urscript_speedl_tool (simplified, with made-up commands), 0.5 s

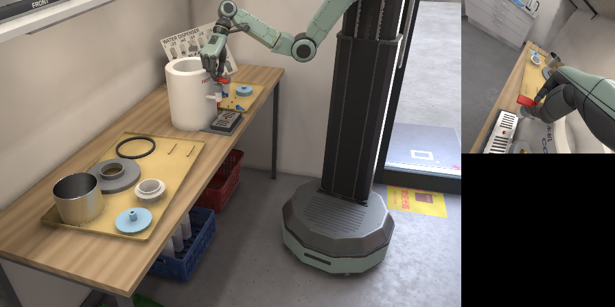R -78 632 1534, 1 100 -3, -55 -2 -84, 3, tips 20 41 148, 21 72 150, 8 54 76, -13 52 67. Base. Camera 1683, -2 55 83, 100 4 0

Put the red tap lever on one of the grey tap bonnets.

speedl(in_tool([-0.001, 0.000, 0.023, 0.00, 0.00, 0.00]), a=5)
rq_move(255)
set_thumb([0.000, 0.000, 0.000])
set_index([0.000, 0.000, 0.000])
set_middle([0.000, 0.000, 0.000])
set_ring([0.000, 0.000, 0.000])
set_base([0.000, 0.000, 0.000])
